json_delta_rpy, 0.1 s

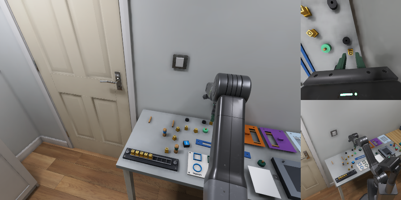R 704 291 855, 4 8 -100, 94 33 7, 28. Base. Camera -105 64 1507, 58 58 -57, 71 -71 0

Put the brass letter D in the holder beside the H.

{"arm": {"position": {"x": 0.0, "y": 0.0, "z": -7.2}}}
